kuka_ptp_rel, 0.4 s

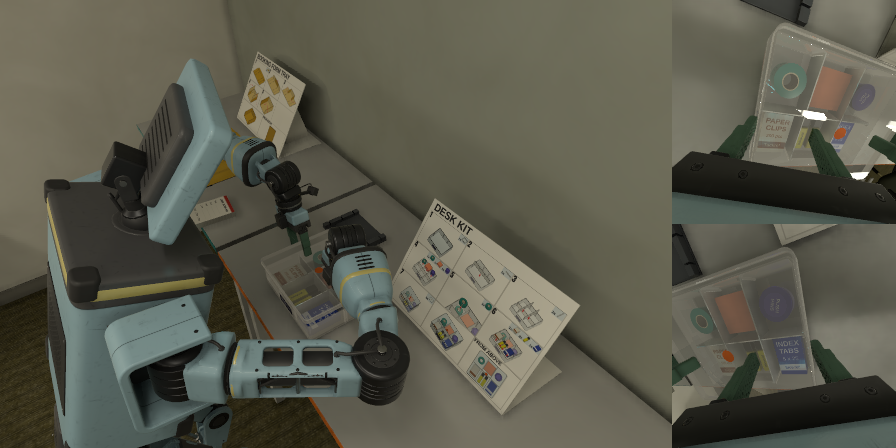R joints 105 37 -84 110 -90 79 -108, 451 -91 108, -1 25 -97, 0 -97 -25, 72. L joints 115 39 -97 111 -85 71 -108, 451 108 106, 0 -25 -97, 1 -97 25, 72. Torso joints 443. Base. Camera 65 -810 1012, 37 67 -65, 85 -52 -6

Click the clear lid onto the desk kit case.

R: PTP_REL {A1 0.03, A2 -0.43, A3 -0.03, A4 -0.11, A5 -0.10, A6 0.04, A7 0.33}
R: GRIP(69.9)
L: PTP_REL {A1 0.01, A2 0.59, A3 0.06, A4 0.26, A5 0.10, A6 0.06, A7 -0.34}
L: GRIP(70.3)
